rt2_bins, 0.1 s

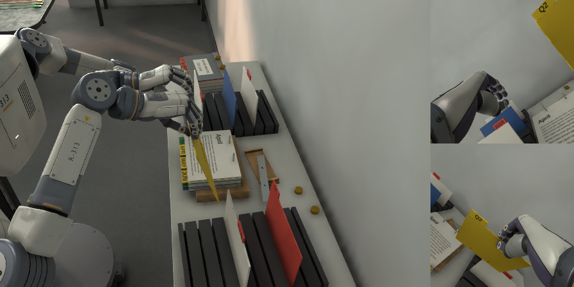R 569 -109 311, 44 8 -89, 81 38 44, 0, tips 16 41 123, 22 53 126, 4 51 124, -13 49 121, -27 50 110. L 533 158 227, 77 14 -62, -62 -1 -78, 6, tips 15 -37 124, 21 -58 125, 4 -58 125, -12 -60 121, -27 -62 109. Base. Camera 644 -739 818, -2 76 -65, 100 3 0

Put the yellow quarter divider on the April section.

0 132 141 125 131 113 127 255 127 127 129 128 128 128 128 128 128 128 128 128 128 128 128 131 142 131 125 141 130 231 128 128 128 128 128 128 128 128 128 128 128 128 128 128 128 128 128 128
